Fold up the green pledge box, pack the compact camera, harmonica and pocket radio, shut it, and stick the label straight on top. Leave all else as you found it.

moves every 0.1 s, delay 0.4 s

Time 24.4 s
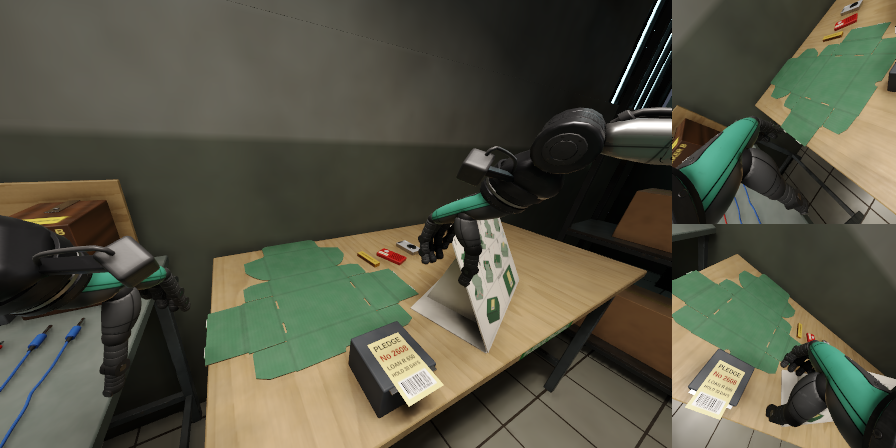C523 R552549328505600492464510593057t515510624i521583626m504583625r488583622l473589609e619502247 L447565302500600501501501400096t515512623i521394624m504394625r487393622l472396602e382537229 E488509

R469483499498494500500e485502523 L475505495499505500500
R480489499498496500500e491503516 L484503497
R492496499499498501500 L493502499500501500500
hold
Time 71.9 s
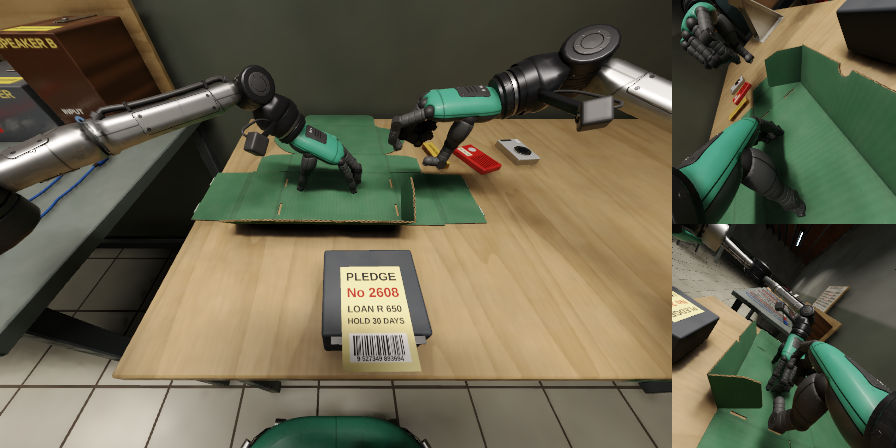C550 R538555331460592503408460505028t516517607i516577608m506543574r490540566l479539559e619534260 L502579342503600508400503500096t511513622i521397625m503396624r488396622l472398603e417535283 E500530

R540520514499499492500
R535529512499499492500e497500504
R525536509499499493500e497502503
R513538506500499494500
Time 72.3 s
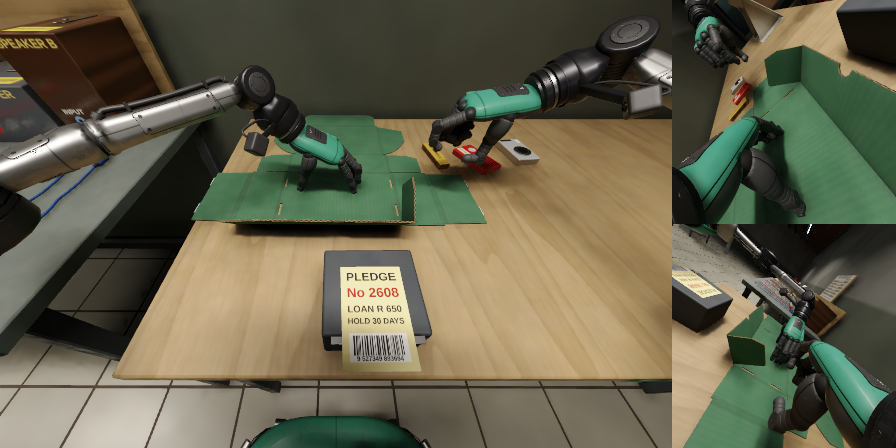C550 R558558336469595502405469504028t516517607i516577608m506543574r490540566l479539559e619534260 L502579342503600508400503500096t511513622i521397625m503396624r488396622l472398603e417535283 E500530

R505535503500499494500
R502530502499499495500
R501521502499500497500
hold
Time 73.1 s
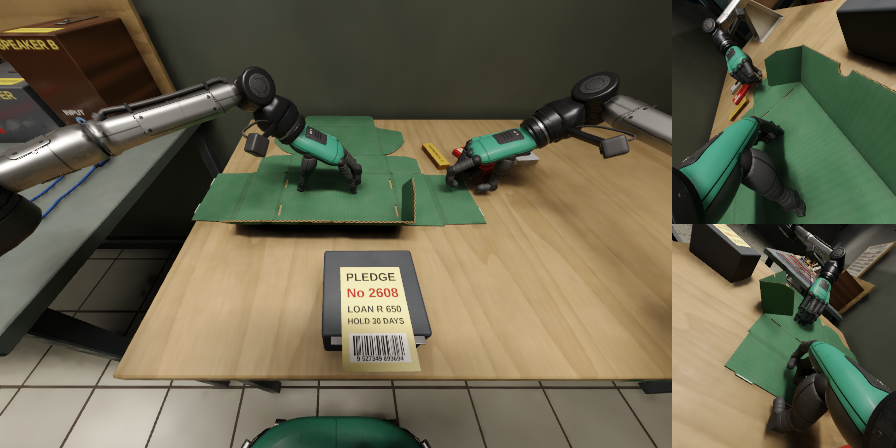C550 R574581340485599500401485502028t516517607i516577608m506543574r490540566l479539559e617538262 L502580342503600508400503500096t511513622i521397625m503396624r488396622l472398603e417535283 E500530

R500504502
R500505502
R500506503
R500505503
R500505502
R500505502
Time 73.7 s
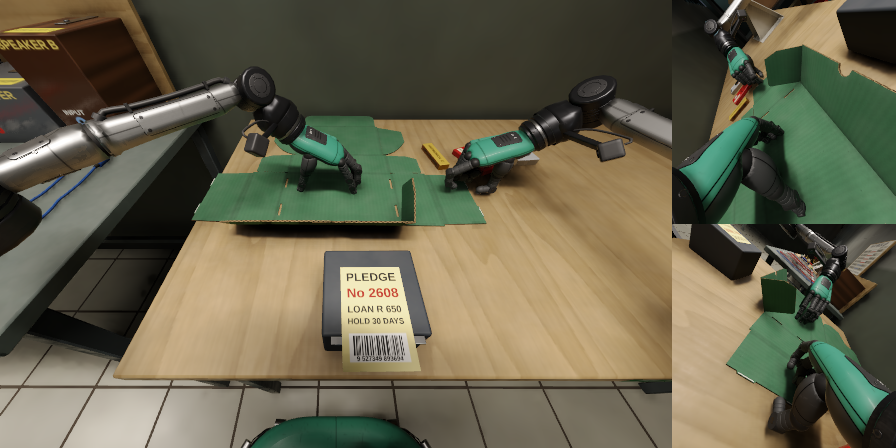C550 R574581340486599500401486502028t516517607i516577608m506543574r490540566l479539559e617538262 L502580342503600508400503500096t511513622i521397625m503396624r488396622l472398603e417535283 E500530

R500506502
R500506502
R500502502
Rt500499500
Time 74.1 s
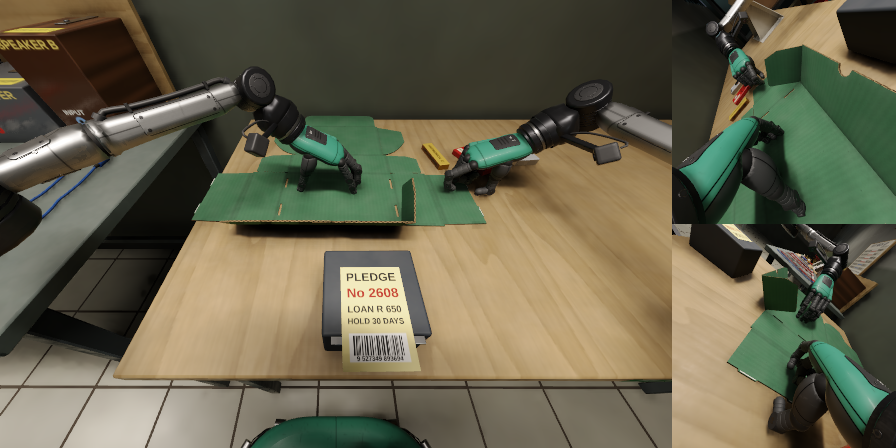C550 R574583340486599500401486502028t516517607i516577608m506543574r490540566l479539559e617538262 L502580342503600508400503500096t511513622i521397625m503396624r488396622l472398603e417535283 E500530

hold
hold
hold
hold
R497502503
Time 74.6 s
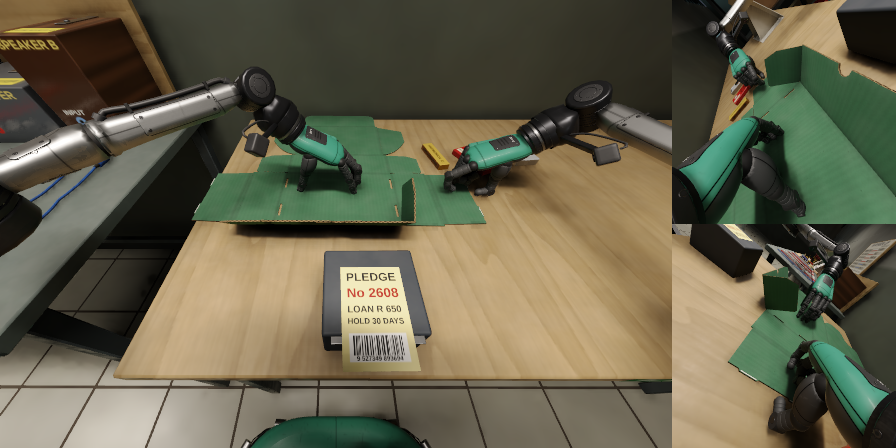C550 R574583340486599500401486502028t516517607i516577608m506543574r490540566l479539559e617538262 L502580342503600508400503500096t511513622i521397625m503396624r488396622l472398603e417535283 E500530

R493502503
R490502502500499499500
R490502502
R491502503500500500500
hold
Rt500503499
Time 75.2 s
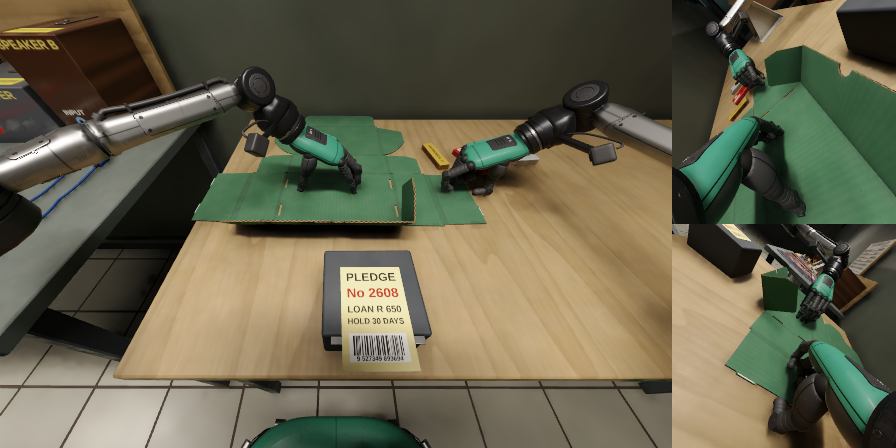C550 R573583340486599500401486502028t516516607i516577608m506543574r490540566l479539559e617539262 L502580342503600508400503500096t511513622i521397625m503396624r488396622l472398603e417535283 E500530

Rt499504499
hold
Rt499505498
hold
Rt499506498
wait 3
R494501502499500500500t498506497
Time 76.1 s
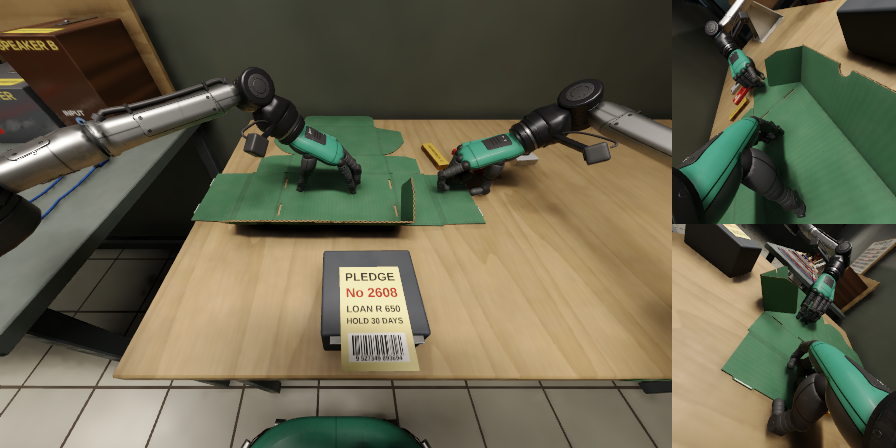C550 R571583340487599501401487502030t517515607i516577608m506543574r490540566l479539559e616539262 L501580342504600508400504500096t511513622i521398625m503397624r488396622l472398603e417535283 E500530

R494499502499500498500
R493497503500500497500t498506497
R492494503500499495500
R491491502499499493500t499506496
R490489503499499490500t498506496
R488488503499499489500
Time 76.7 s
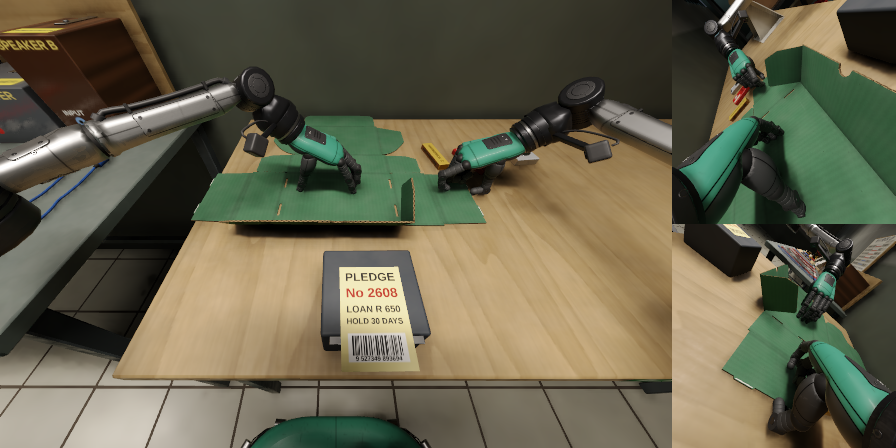C550 R571582340489599500401489503029t516516608i516577608m506543574r490540566l479539559e616538262 L501580342504600508400504500096t511513622i521398625m503397624r488396622l472398603e417535283 E500530

R486487502499499488500t498506496
R485488503499499487500
R485490503499499487500
R485492503499499488500
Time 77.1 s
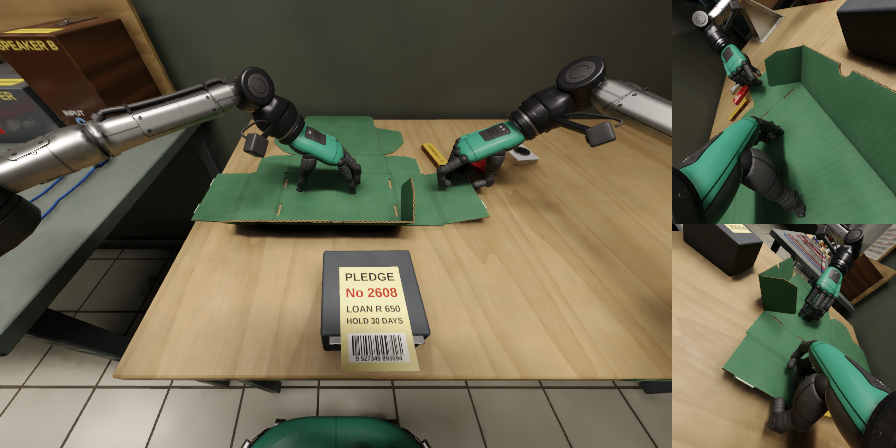C550 R571578340501600500400501503028t516517607i516577608m506543574r490540566l479539559e615535264 L501580342504600508400504500096t511513622i521398625m503397624r488396622l472398603e417535283 E500530

R487495503499499490500t498503497
R491500503
Rt498500499
hold
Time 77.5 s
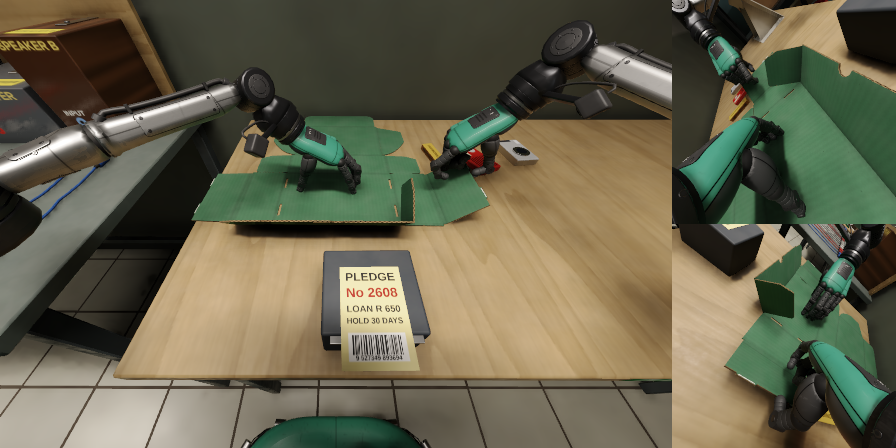C550 R568572340520598500402520503026t516519606i516577608m506543574r490540566l479539559e613531267 L502580342504600508400504500096t511513622i520397625m503397624r488396622l472398603e417535283 E500530

Rt499499499
Rt499499499
hold
R497498509500502502500t499499499
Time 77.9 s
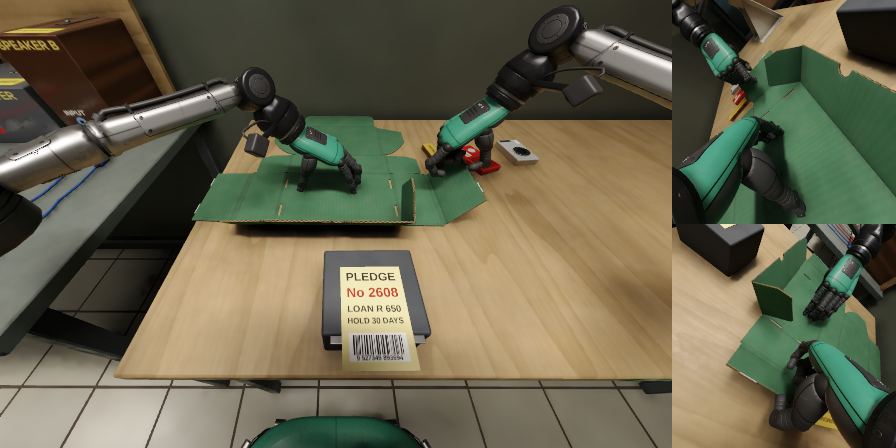C550 R567570340526596499404526502025t516520605i516577608m506543574r490540566l479539559e611529269 L502580342503600508400503500096t511513622i520397625m503396624r488396622l472398603e417535283 E500530

R496488519501505506500
R492485530501508509500t500498500
R485491537502510511500t501498501
R479500541502510511500
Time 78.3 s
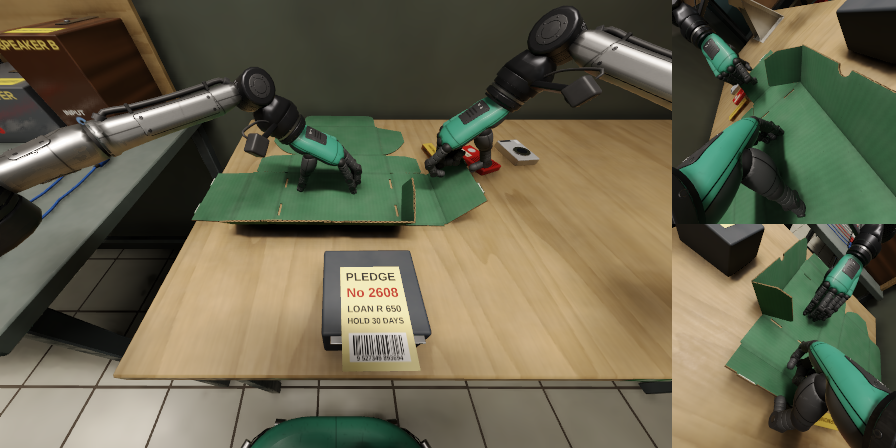C550 R566570340526597499404526503026t516518606i516577608m506543574r490540566l479539559e611529269 L502580342503600508400503500096t511513622i520397625m503396624r488396622l472398603e417535283 E500530

R477505542502510511500e471502520
R480513537502510511500
R486524527503510511500
R493532517503509510500
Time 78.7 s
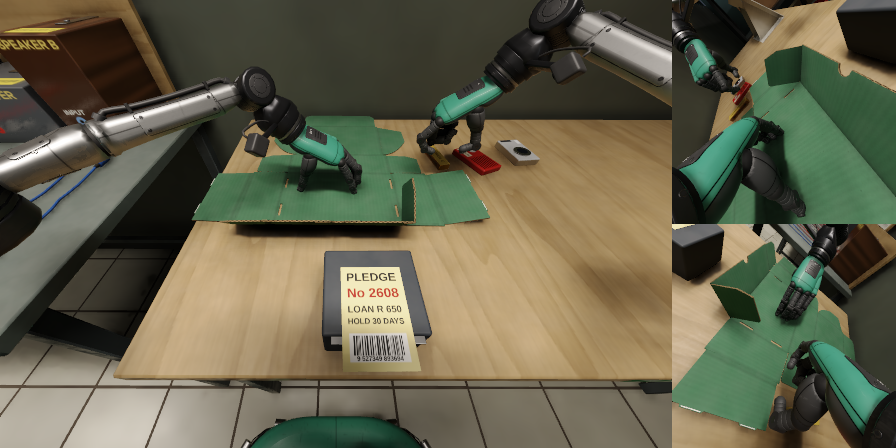C550 R561565352513599500402513515027t516517606i516577608m506543574r490540566l479539559e605528274 L502580342503600508400503500096t511513622i520397625m503396624r488396622l472398603e417535283 E500530

R498532509502508508500
R500528504502507507500
R501523503502505505500
R500516502501503504500
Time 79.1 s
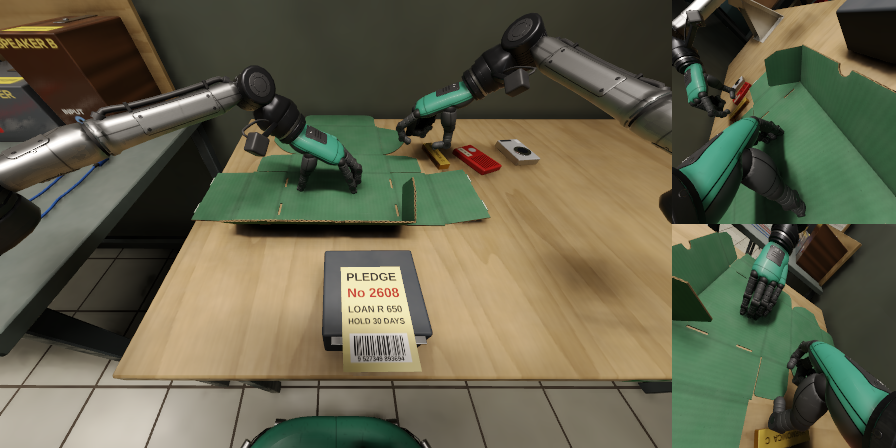C550 R553571365497600502404496528028t516517607i516577608m506543574r490540566l479539559e595531280 L502579342503600508400503500096t511513622i521397625m503396624r488396622l472398603e418535283 E500530

R499508502500502502500
R500504502
hold
hold
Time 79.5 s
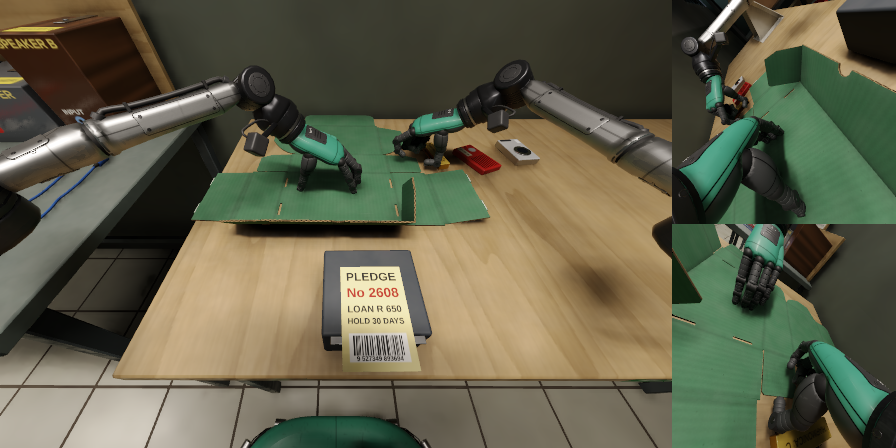C550 R552580366488599505408487536028t516517607i516577608m506543574r490540566l479539559e599539278 L502579342503600508400503500096t511513622i521397625m503396624r488396622l472398603e417535283 E500530

R500503503
R500505503
R500506502
R500506502
R500505502
R500506502
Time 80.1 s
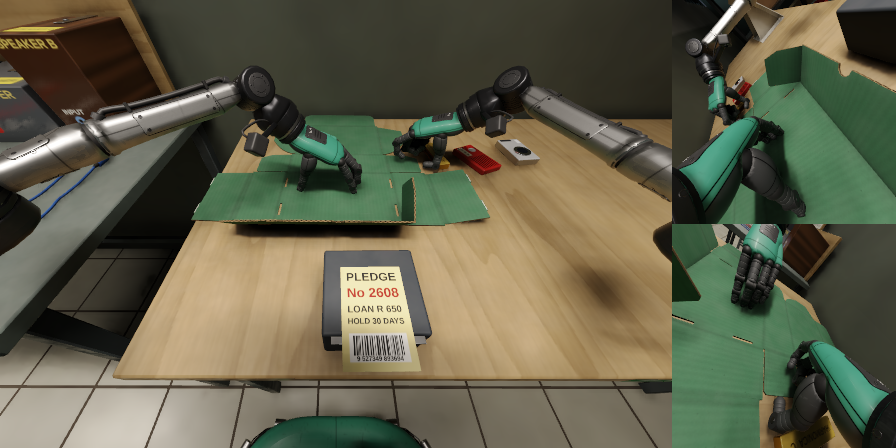C550 R552581366487599506408486537028t516517607i516577608m506543574r490540566l479539559e600540277 L502579342503600508400503500096t511513622i521397625m503396624r488396622l472398603e417535283 E500530

R500506502
R500502502
Rt500499500
hold
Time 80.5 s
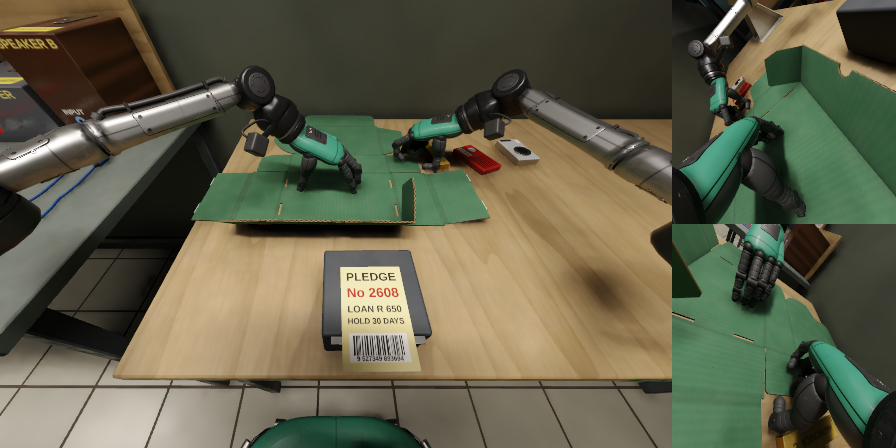C550 R552583366487599506408486537028t516517607i516577608m506543574r490540566l479539559e600541277 L502579342503600508400503500096t511513622i521397625m503396624r488396622l472398603e417535283 E500530

hold
hold
hold
hold
R496503503
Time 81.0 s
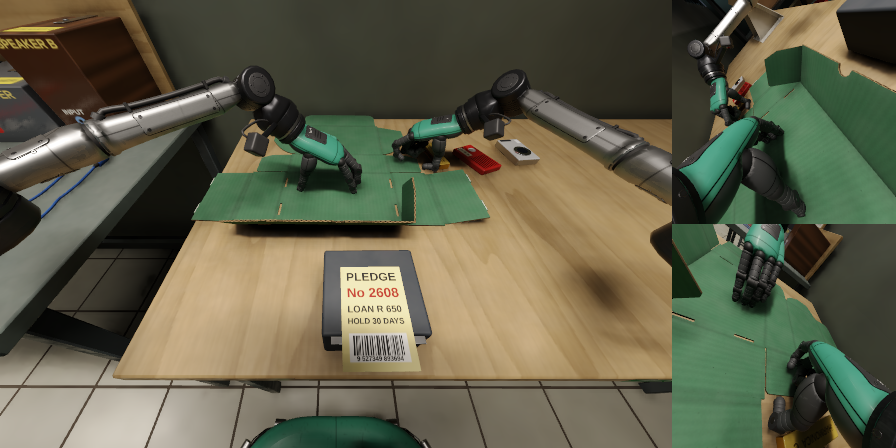C550 R552582366487599505408486537028t516516607i516577608m506543574r490540566l479539559e600541277 L502579342503600508400503500096t511513622i521397625m503396624r488396622l472398603e417535283 E500530

R491503503499499500500
R490503503
R491503502t500501500
R494503502
R496503502
R497504503t502504499
hold
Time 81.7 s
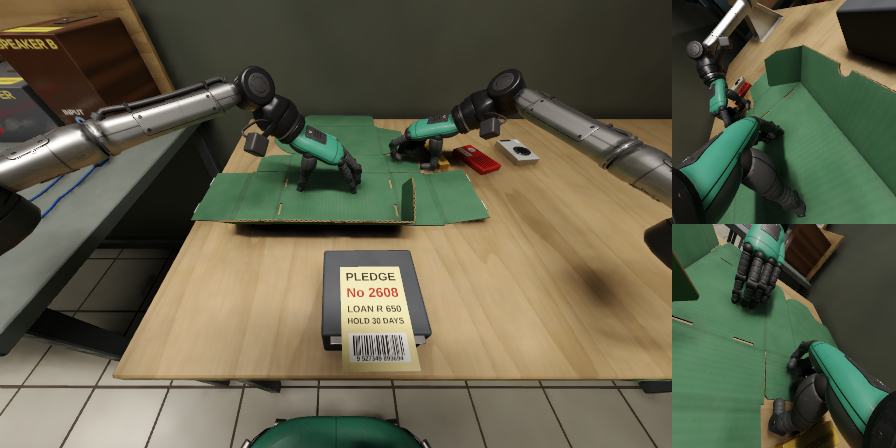C550 R550582366487599505408486537030t515515607i516577608m506543574r490540566l479539559e599541278 L502580342503600508400503500096t511513622i520397625m503396624r488396622l472398603e417535283 E500530

Rt502504498
Rt502504498
R496503502t502505498
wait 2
Rt502504498
hold
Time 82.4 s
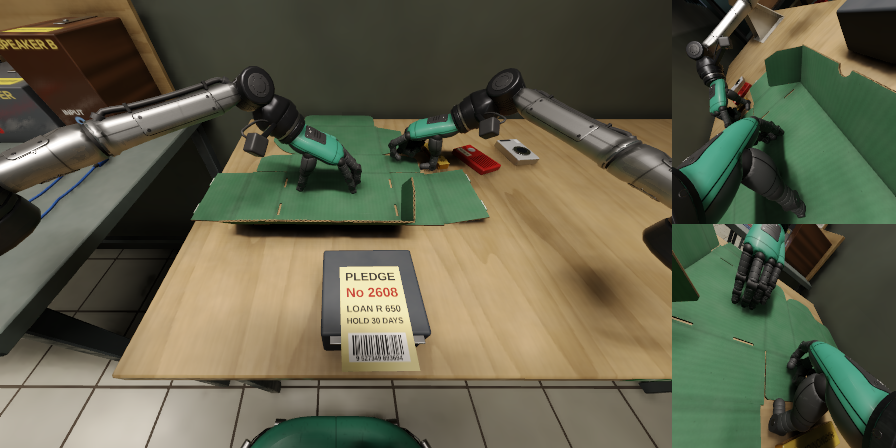C550 R550582366488599505408487536030t515515607i516577608m506543574r490540566l479539559e598541278 L502580342504600508400504500096t511513622i520398625m503397624r488396622l472398603e417535283 E500530

R495502503500501500500
R495500503499501499500t503504497
R495498503498501497500
R494495503498500495500
R492492502497500493500
R491491502496500491500
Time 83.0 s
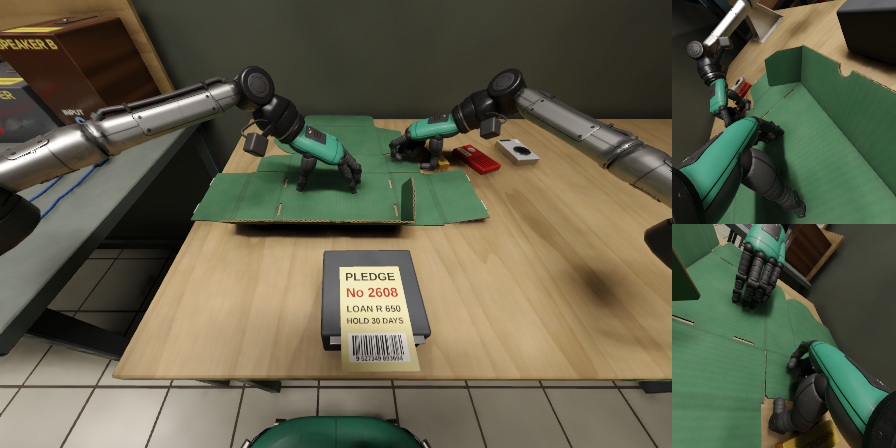C550 R550582366488599505408487537028t516516607i516577608m506543574r490540566l479539559e599541278 L502580342504600508400504500096t511513622i520398625m503397624r488396622l472398603e417535283 E500530

R489489503495500489500t501502498
R488489503494500488500
R486488503494500486500t501501499
R486490503494500486500
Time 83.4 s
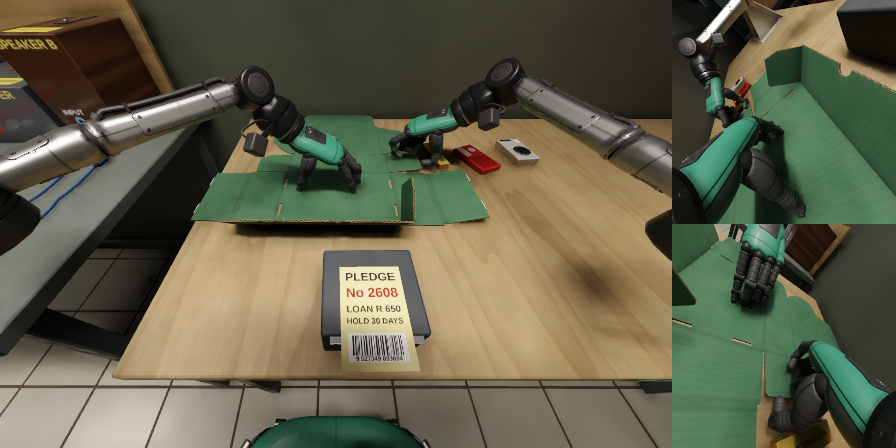C550 R551580366495600503408494538027t517518606i516577608m506543574r490540566l479539559e597538279 L502580342504600508400504500096t511513622i521398625m503397624r488396622l472398603e417535283 E500530

R490495503496500491500t501500499
R495500503498500496500
Rt500499499
hold
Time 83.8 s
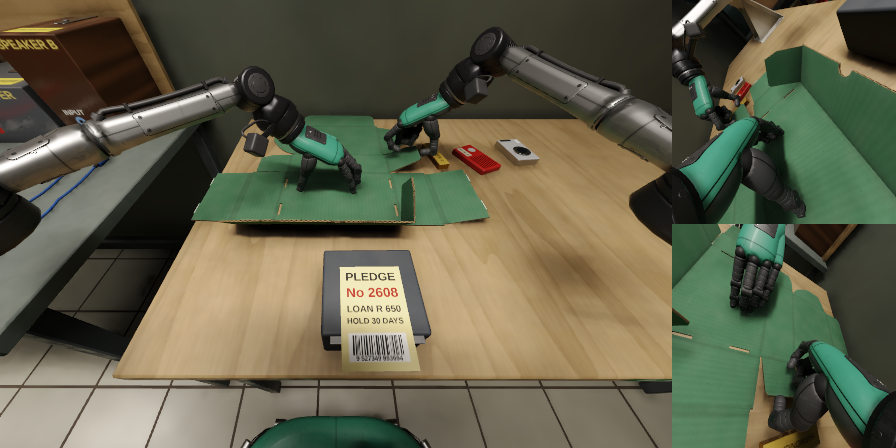C550 R549574366512599495408513538026t517518606i516577608m506543574r490540566l479539559e589531283 L502580342504600508400504500096t511513622i520397625m503397624r488396622l472398603e417535283 E500530

R500502503500500501500
R502500503502500506500t500499500
R504499502504500512500t499498500
R507497502506500515500
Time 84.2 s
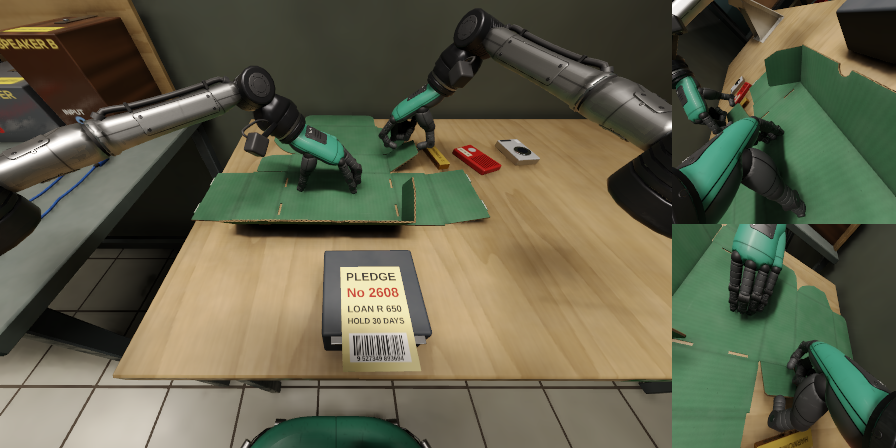C550 R547572366520598492410522537026t517518606i516577608m506543574r490540566l479539559e584528285 L502579342503600508400503500096t511513622i521397625m503396624r488396622l472398603e417535283 E500530

R507497502506500515500t499499500
R507496503506501515500
R507499503505501514500
R512511503503500509500
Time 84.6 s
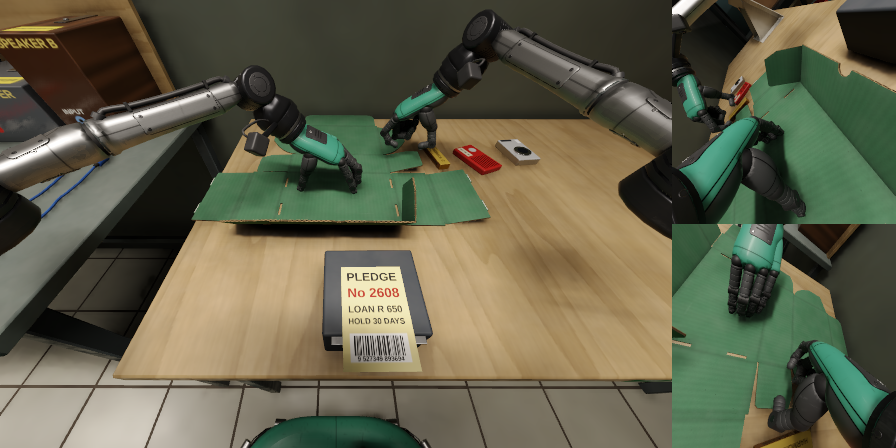C550 R547571366512599495408513537027t517518606i516577608m506543574r490540566l479539559e588530284 L502579342503600508400503500096t511513622i521397625m503396624r488396622l472398603e418535283 E500530

R515525503
R511533502
R503532502
R493521503e498505500
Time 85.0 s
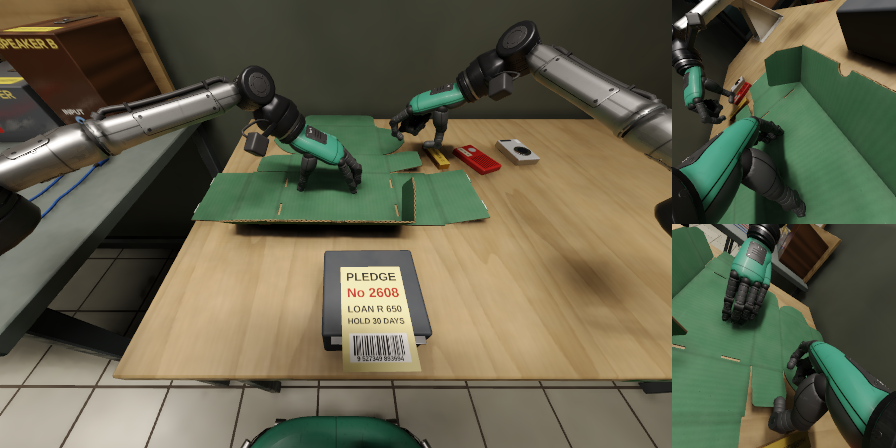C550 R549569367490599504408489538028t516517607i516577608m506543574r490540566l479539559e598535279 L502579342503600508400503500096t511513622i521397625m503396624r488396622l472398603e417535283 E500530

R485509503
R481498502
R481493501
R483487502
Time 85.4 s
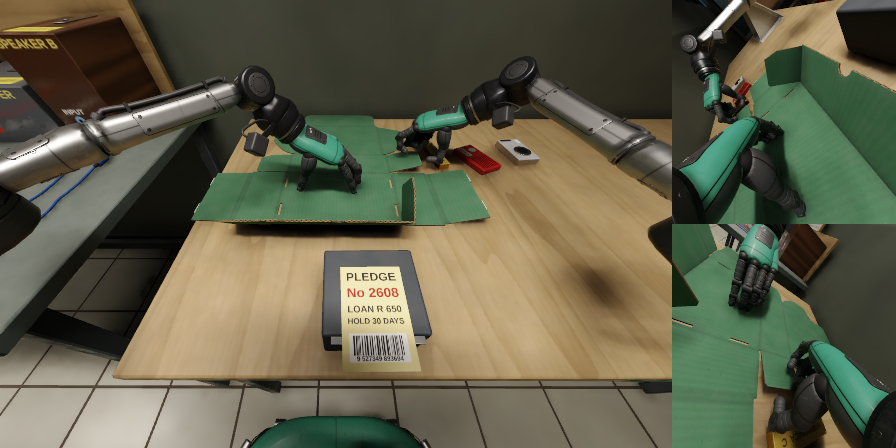C550 R553579367487599505408486537028t516517607i516577608m506543574r490540566l479539559e599541277 L502579342503600508400503500096t511513622i521397625m503396624r488396622l472398603e417535283 E500530

R483482503
R480481503
R475484503
R471491504
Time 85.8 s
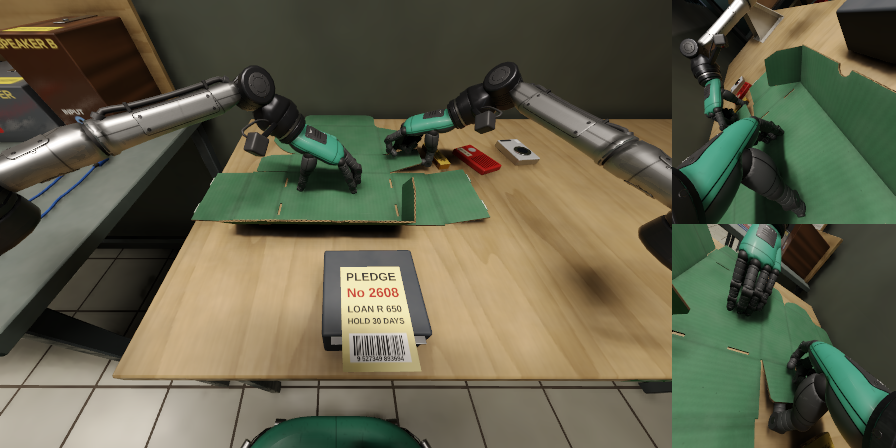C550 R546579367487599505408486537028t516517607i516577608m506543574r490540566l479539559e598540278 L502579342503600508400503500096t511513622i521397625m503396624r488396622l472398603e417535283 E500530

R469498504e487494507
R470506504
R472512503
R476518503
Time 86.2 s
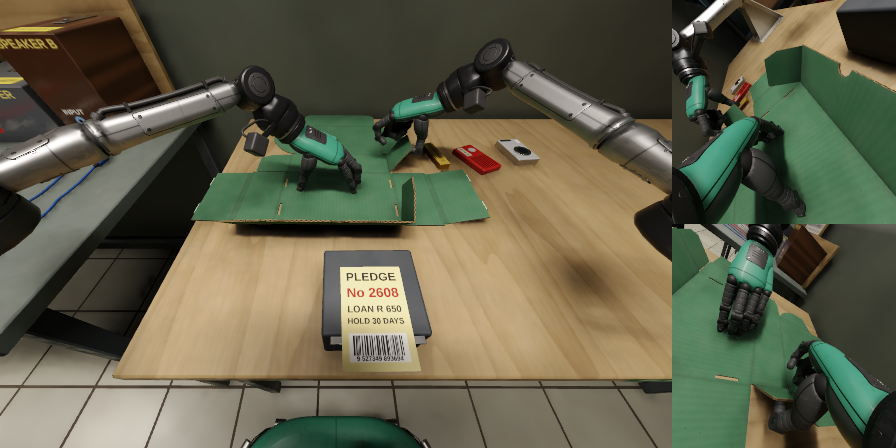C550 R538571367487599505408486537028t516517607i516577608m506543574r490540566l479539559e594537281 L502579342503600508400503500096t511513622i521397625m503396624r488396622l472398603e417535283 E500530

R480522503t501500500
R487521503
R491519503
R495515503
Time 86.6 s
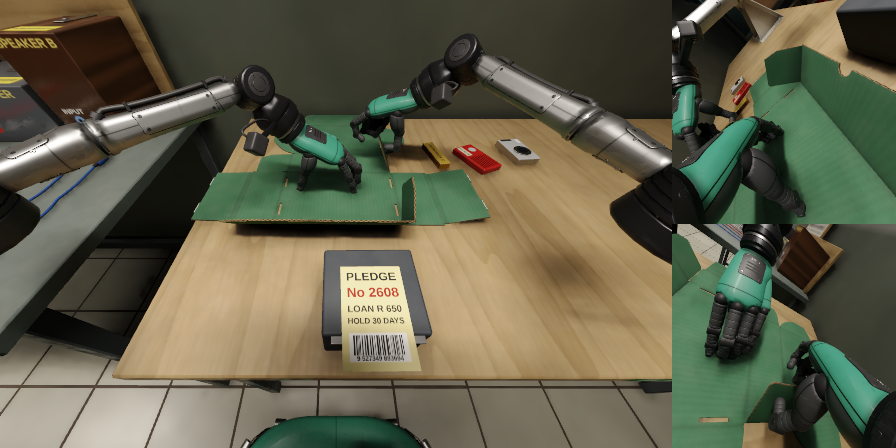C550 R525571367488599506408486537029t516516607i516577608m506544575r490540566l479539559e589536283 L502579342503600508400503500096t511513622i521397625m503396624r488396622l472398603e417535283 E500530

R497510502
R500507502
hold
hold
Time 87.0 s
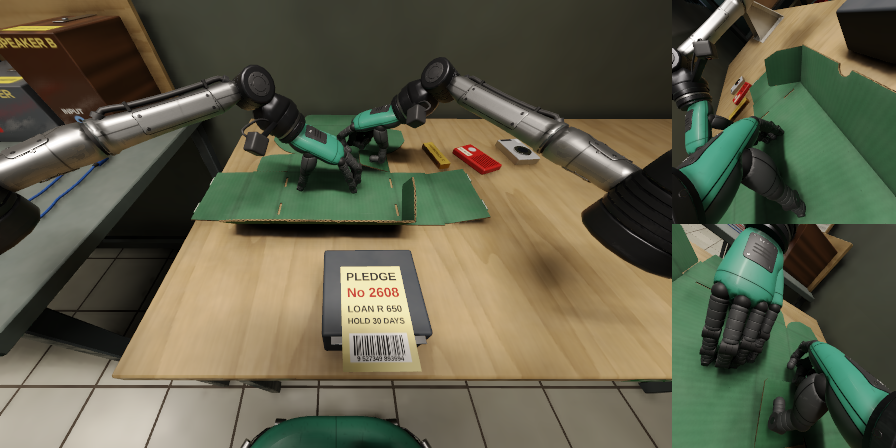C550 R519579368488599505408486537028t516516607i516577608m506543574r490540566l479539559e585540284 L502579342503600508400503500096t511513622i521397625m503396624r488396622l472398603e417535283 E500530

R499489502503497498500
R498472501506493495500
R498459501509491494500e502476501
R501459500509491494500e503475500
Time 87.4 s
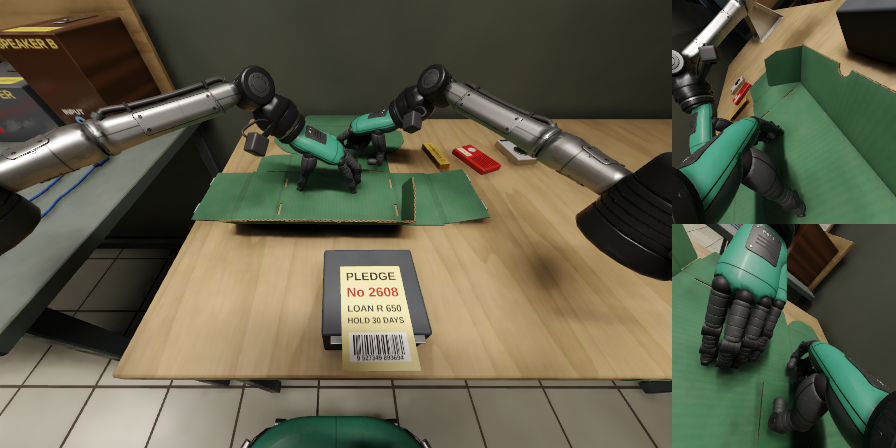C550 R519580368488599506408486537028t516517607i516577608m506543574r490540566l479539559e585540285 L502579342503600508400503500096t511513622i520397625m503396624r488396622l472398603e417535283 E500530

R513464500509491494500
R525473500509491493500
R534484501509492493500
R536493501508492494500
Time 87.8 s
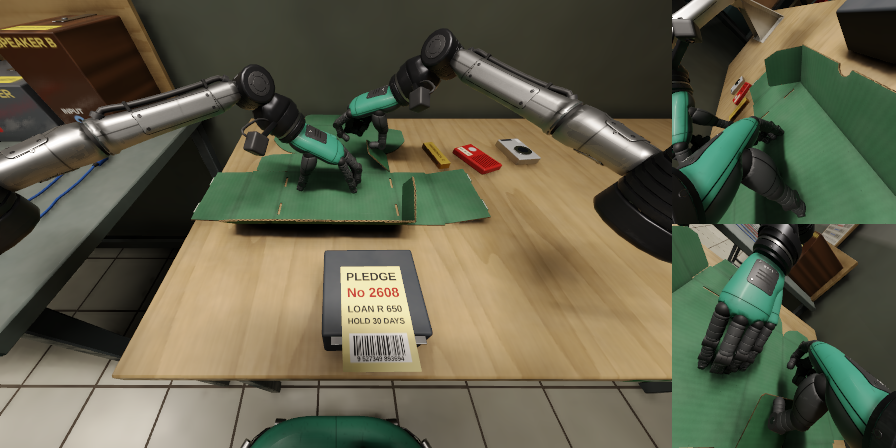C550 R518567367493599515404490527028t517516607i516577608m506543574r490540566l479539559e585535285 L502579341503600508400503500096t511513622i521397625m503396624r488396622l472398603e417535282 E500530

R533497501507493495500
R526499501505495496500
R515501502
R505502503500499499500
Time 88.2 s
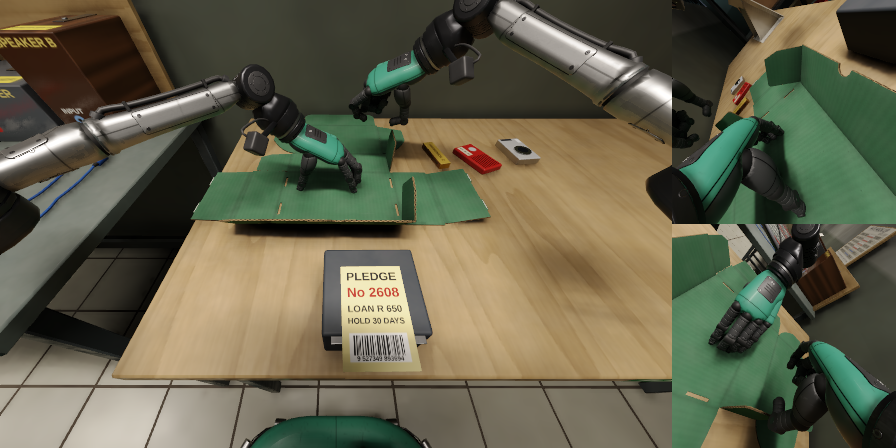C550 R529556367500596528401496514028t517516607i516577608m506543574r490540566l479539559e591529283 L502579341503600508400503500096t511513622i521397625m503396624r488396622l472398603e417535283 E500530

hold
hold
hold
hold
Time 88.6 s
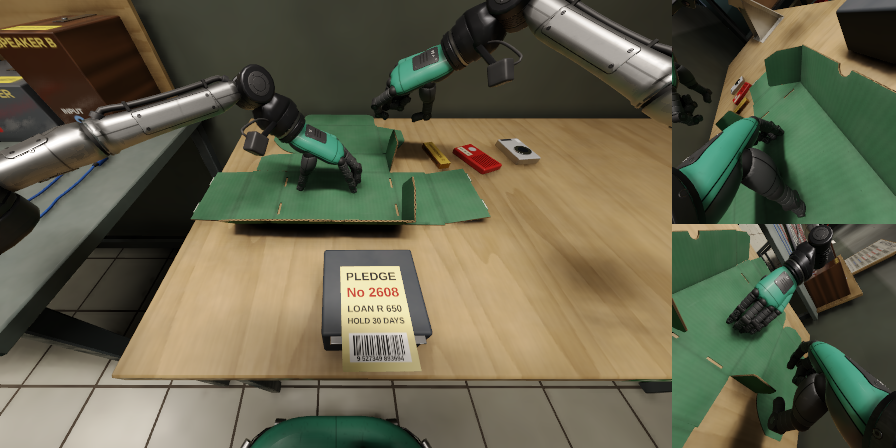C550 R539555366503594534400500507028t517516607i516577608m506543574r490540566l479539559e597529279 L502579341503600508400503500096t511513622i521397625m503396624r488396622l472398603e417535283 E500530

R500503503
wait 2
Rt500500501i500501502
R500503502t501496508i499507510
Rt502487515i498517516
Rt498478515i499522513
Rt499478508
Ri501510500
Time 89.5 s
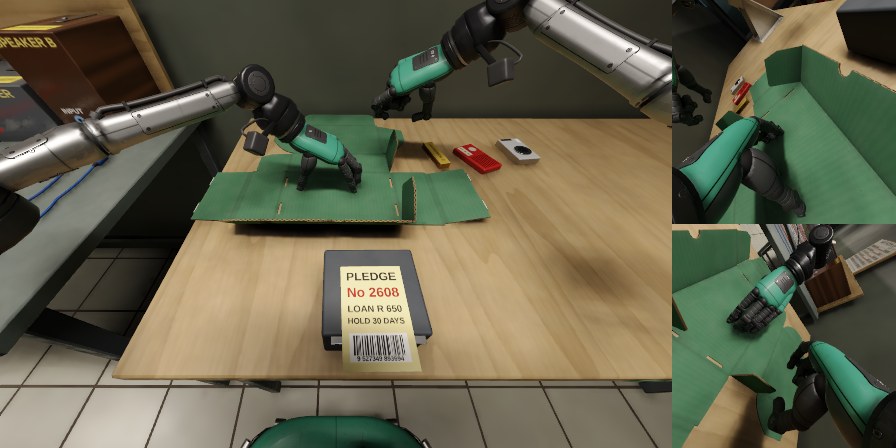C550 R539555367503594534400500507029t517516607i516578608m506543574r490540566l479539559e597529279 L502579341503600508400503500096t511513622i521397625m503396624r488396622l472398603e417535282 E500530

Rt499493499
hold
hold
R500507503t500509501i500495502
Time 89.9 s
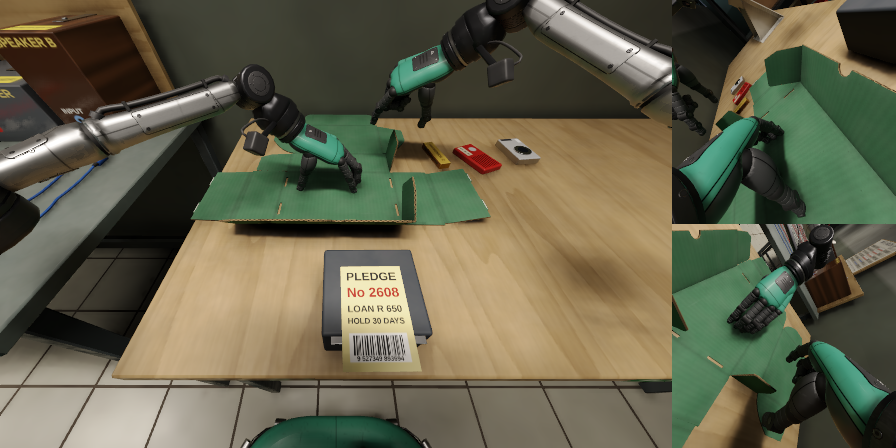C550 R539555366503594534400500507062t516495624i514601625m506543574r490540566l479539559e597529279 L502579341503600508400503500096t511513622i521397625m503396624r488396622l472398603e417535282 E500530

R500511503t500511501i500489502
R500514504t500512501i500489502e501502499
R500513504t500512500i500488500
R500511503t500512500i500490500
R500512503t500512500i500491500
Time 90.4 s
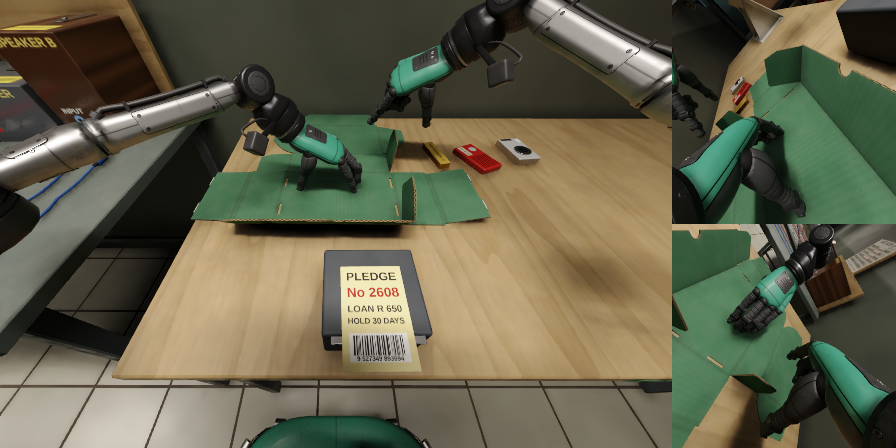C550 R538556366503594534400500507068t515490624i515605624m506543574r490540566l479539559e597529279 L502579341503600508400503500096t511513622i521397625m503396624r488396622l472398603e417535282 E500530

R500511503t500512500i500489500
R500511503t500511500i500490500
R500510503t500509500i500490500
R500508503t500501499i500495499
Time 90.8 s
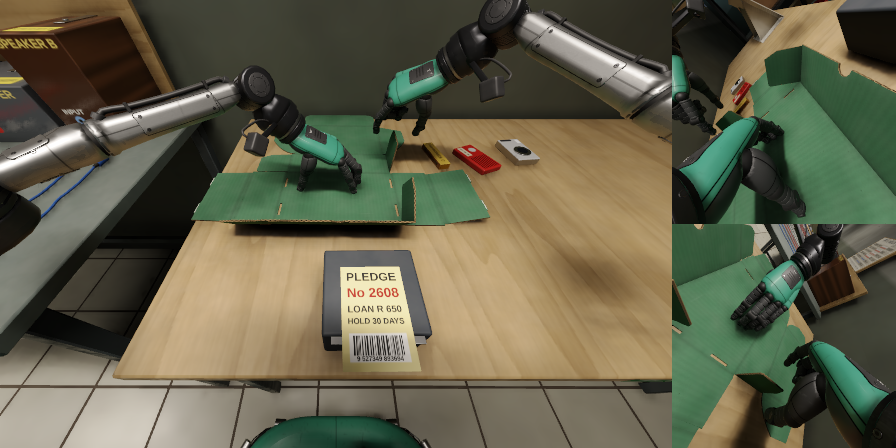C550 R538560367503594534400500507044t515506624i515588626m506543574r490540566l479539559e597531279 L502579342503600508400503500096t511513622i521397625m503396624r488396622l472398603e417535283 E500530

R500507503t501516496i502480495m500500498r500501498l500500499
R500507503t500501500i500496500m500501500r500501500l500500501
R500507503t499501501r500500501l500500501
R500506503t500509498i501492498m500500499r500500499l500500499
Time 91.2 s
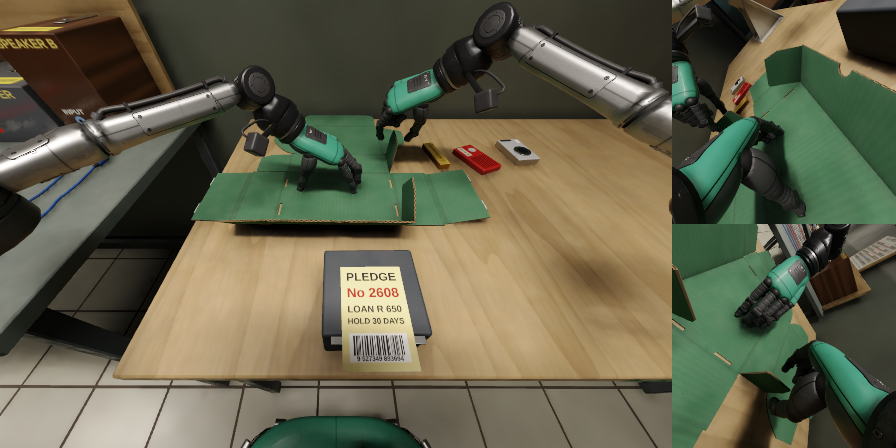C550 R539564367503594534400500507024t515520625i515576626m506543574r490540566l479539559e597532279 L502579342503600508400503500096t511513622i521397625m503396624r488396622l472398603e417535283 E500530

R500505502t500499500i500502500m500500501r500500501l501500500
Rt500497501i499504501
Rm500500501r500500501l500500501
hold
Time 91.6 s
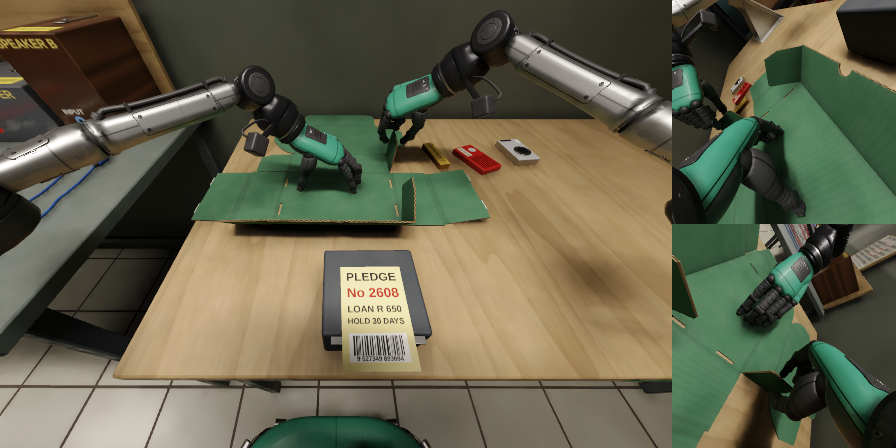C550 R539566367503594534400500507015t515525624i516568625m506544574r490540566l479539560e598533279 L502579342503600508400503500096t511513622i521397625m503396624r488396622l472398603e417535283 E500530

Rt500503500i500497500
Rt500507500i500494500
Ri500493500
Rt500505500i500494500
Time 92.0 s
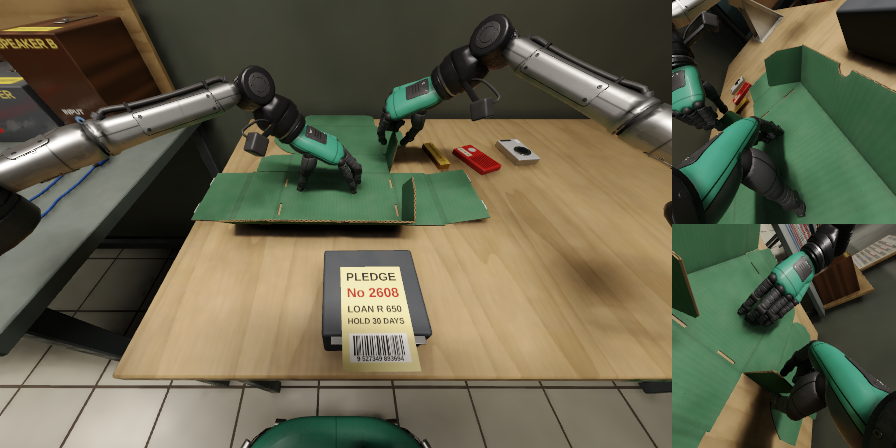C550 R538566367503594534400500507017t515524625i515570626m506544575r490540566l479539560e598534279 L502579342503600508400503500096t511513622i521397625m503396624r488396622l472398603e417535283 E500530

Rt500504500i501493500
Rt500505500i501493500
Rt500505500i501493500
Rt500505500i501493500
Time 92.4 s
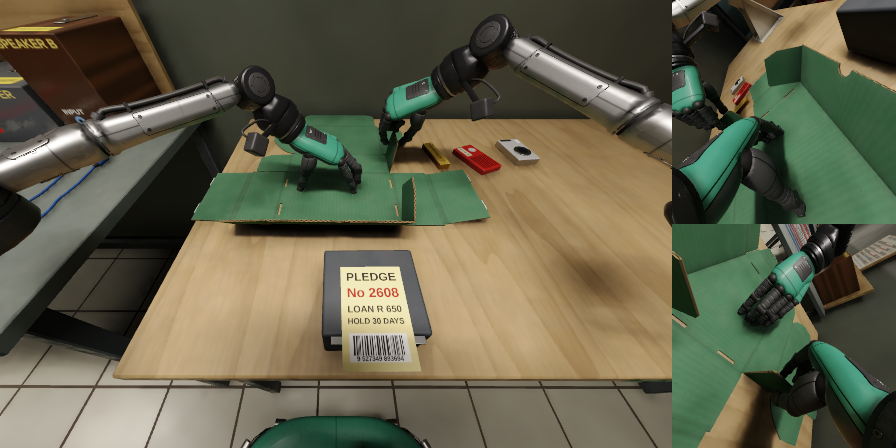C550 R539566367503594534400500507008t515530625i515564626m506543574r490540566l478539560e598534279 L502579342503600508400503500096t511513622i521397625m503396624r488396622l472398603e417535283 E500530

Rt500505500i501494499
Rt500505500
Rt500504498i500495498
Rt501512495i502487495m500500498r500500498l501500498
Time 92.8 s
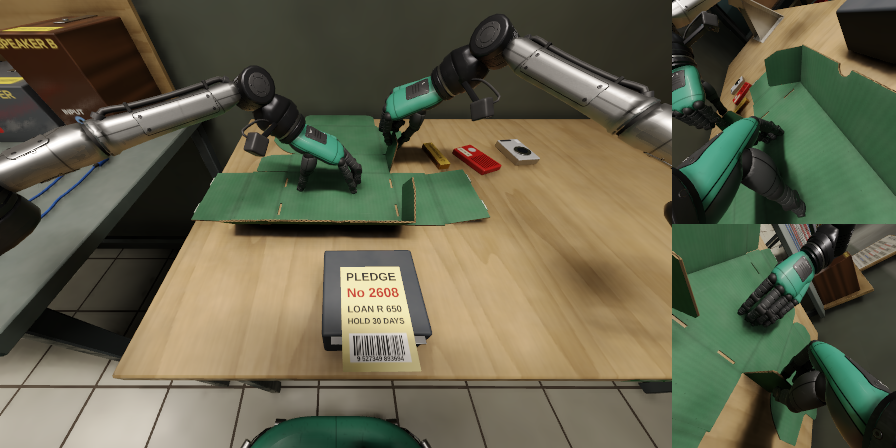C550 R539566367503594534400500507000t515536625i516556626m506543574r490540566l478539560e598534279 L502579342503600508400503500096t511513622i521397625m503396624r488396622l472398603e417535283 E500530

Rt502520492i504479491m500500497r500500497l501500497
R500502503t502522490i504477489m500500497r500500497
Rm500500497r500500497l501500497
Rm500500497r500500497
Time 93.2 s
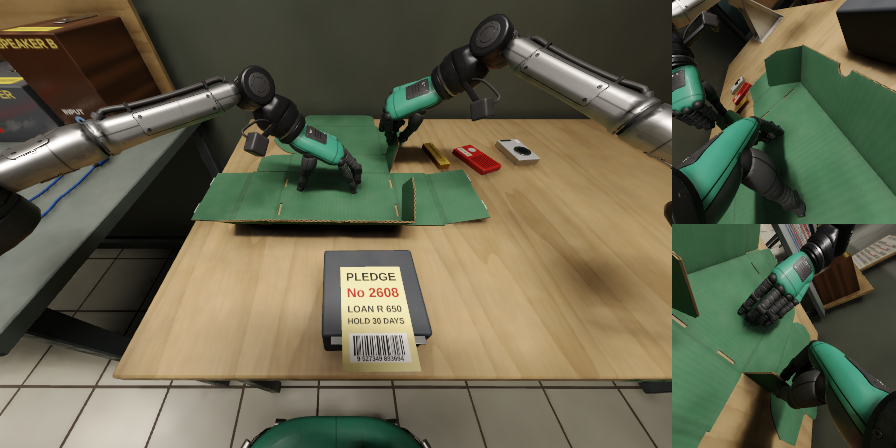C550 R539566367503594534400500507000t515538625i516553626m506544574r490540566l478539560e598534279 L502579342503600508400503500096t511513622i521397625m503396624r488396622l472398603e417535283 E500530

Rt502521491m500500497r500500497l501500498
Rm500500497r500500497l500500498
hold
Rm500500497r500501497l500501498
hold
Rm500500497l500501498
